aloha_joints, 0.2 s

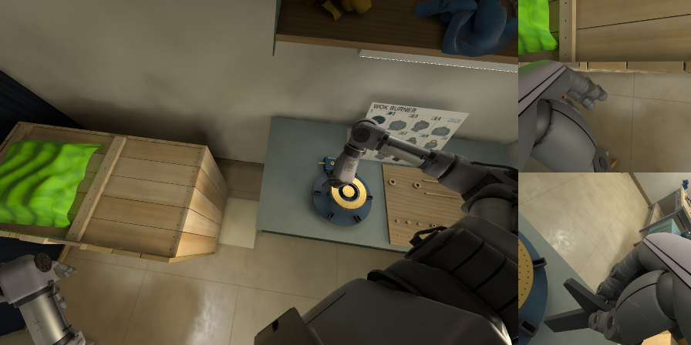R joints -21 66 114 98 -90 -130, 261 -407 239, 16 21 -96, -80 60 -1, 2, tips 16 38 124, 21 55 125, 5 53 125, -12 43 56, -28 40 51. L joints 12 37 99 23 -105 0, 410 523 292, -54 21 -82, -84 -13 52, 96, tips 15 12 123, 26 -105 124, 5 -106 125, -16 -106 122, -40 -102 103. Torso joints 786. Base. Camera 208 -30 943, 31 -19 -93, -53 -85 0
[0.209, 0.653, 1.720, 0.408, -1.833, 0.005, 1.00, 0.015, 0.012, 0.123, 0.026, -0.105, 0.124, 0.005, -0.106, 0.125, -0.016, -0.106, 0.122, -0.040, -0.102, 0.103, -0.359, 1.153, 1.984, 1.718, -1.570, -2.271, 0.02, 0.016, 0.038, 0.124, 0.021, 0.055, 0.125, 0.005, 0.053, 0.125, -0.012, 0.043, 0.056, -0.028, 0.040, 0.051, 0.786, 0.000, 0.000, 0.000]

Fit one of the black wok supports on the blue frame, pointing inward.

[0.209, 0.654, 1.720, 0.408, -1.834, 0.005, 1.00, 0.015, 0.012, 0.123, 0.026, -0.105, 0.124, 0.005, -0.106, 0.125, -0.016, -0.106, 0.122, -0.040, -0.102, 0.103, -0.296, 0.988, 1.929, 1.576, -1.711, -2.321, 0.01, 0.019, 0.066, 0.111, 0.020, 0.040, 0.118, 0.005, 0.038, 0.115, -0.012, 0.043, 0.056, -0.028, 0.040, 0.051, 0.786, 0.000, 0.000, 0.000]
